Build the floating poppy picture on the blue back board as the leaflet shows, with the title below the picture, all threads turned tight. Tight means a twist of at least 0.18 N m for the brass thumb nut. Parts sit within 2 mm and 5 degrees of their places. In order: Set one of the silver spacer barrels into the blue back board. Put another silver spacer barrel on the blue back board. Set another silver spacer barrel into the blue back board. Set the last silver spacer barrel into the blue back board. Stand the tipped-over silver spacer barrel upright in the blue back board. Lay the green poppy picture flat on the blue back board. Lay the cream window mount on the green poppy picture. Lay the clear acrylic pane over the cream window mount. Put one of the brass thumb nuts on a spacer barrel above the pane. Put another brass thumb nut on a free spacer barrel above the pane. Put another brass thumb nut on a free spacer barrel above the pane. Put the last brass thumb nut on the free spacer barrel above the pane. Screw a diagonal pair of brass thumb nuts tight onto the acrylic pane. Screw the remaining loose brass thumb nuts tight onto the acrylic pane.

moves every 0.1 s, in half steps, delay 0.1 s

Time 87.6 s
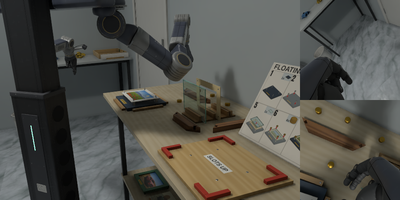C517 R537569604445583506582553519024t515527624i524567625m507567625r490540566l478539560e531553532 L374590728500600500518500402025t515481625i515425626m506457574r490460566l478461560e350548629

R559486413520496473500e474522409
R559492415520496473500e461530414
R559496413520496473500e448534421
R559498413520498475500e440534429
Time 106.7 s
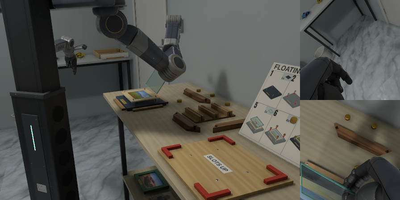C517 R521569623435576508574560530000t515540624i524553625m506551626r490543556l478542551e526557544 L374590728500600500518500402025t515481625i515425626m506457574r490460566l478461560e350548629

R465532526489500534500
R466534522489500534500
R466534517489500534500
R467534515489500534500
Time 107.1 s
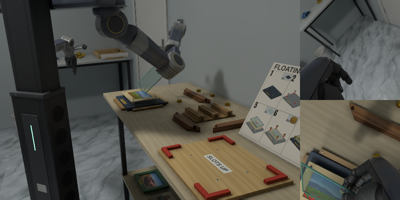C517 R513576629418557502556580524000t515540624i524553625m506551626r490543556l478542551e525555549 L374590728500600500518500402025t515481625i515425626m506457574r490460566l478461560e350548629

R467536515489498534500t503530484i497489495
R465538514487498533500
R465538514487498533500
R466536513489500532500
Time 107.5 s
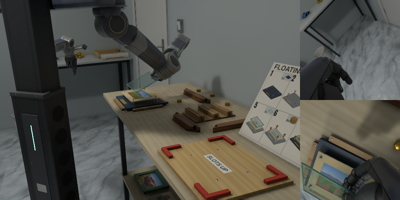C517 R505583633406534497533593517000t515540624i525553625m506551626r490543556l478542551e521556555 L374589728500600500518500402025t515481625i515425626m506457574r490460566l478461560e350548629

R474536510492500529500t503530485m498482488
R484532504492500524500
R494520500
R499508498500500504500
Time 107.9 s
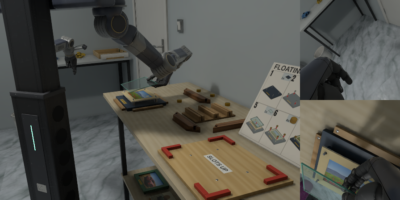C517 R500590635401513495513599510000t515540624i525553625m506551625r490543556l478542551e518556561 L374590728500600500518500402025t515481625i515425626m506457574r490460566l478461560e350548629

hold
hold
R499498498499500498500
hold
